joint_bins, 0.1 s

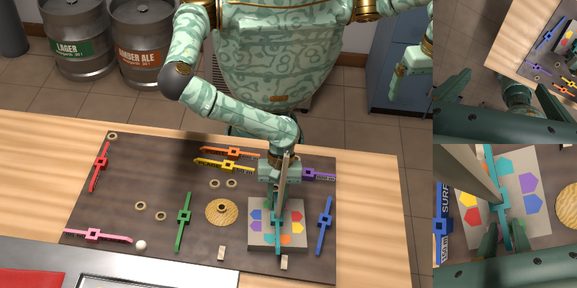R joints 104 18 -115 98 -135 79 -106, 539 -74 843, 34 -6 -94, -15 -99 1, 24. L joints 143 43 -111 95 162 -120 89, 481 240 1153, 0 0 -100, 0 -100 0, 110. Torso joints 273. Base. Camera 1270 -294 1890, -67 6 -74, 9 100 -1

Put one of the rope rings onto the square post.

129 128 128 130 128 129 128 55 128 128 128 128 128 128 128 255 128 128 128 128
